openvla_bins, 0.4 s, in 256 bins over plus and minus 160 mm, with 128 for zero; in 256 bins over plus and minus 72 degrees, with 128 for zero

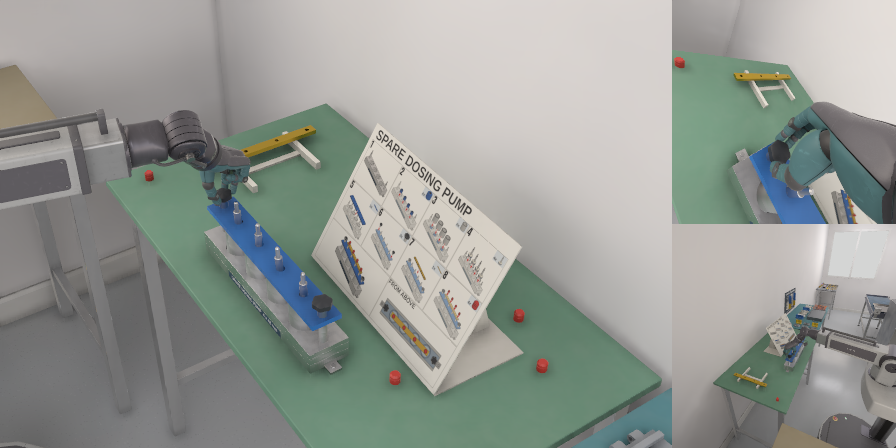R -217 -61 1809, 0 78 63, 48 -56 68, 26, tips 13 26 122, 24 67 123, 6 67 122, -8 28 68, -17 30 58. Base. Camera 1220, -1 -78 -63

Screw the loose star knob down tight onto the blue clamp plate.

128 128 128 128 159 153 31 128 127 129 128 129 128 128 128 128 128 128 126 128 129 127 128 128 128
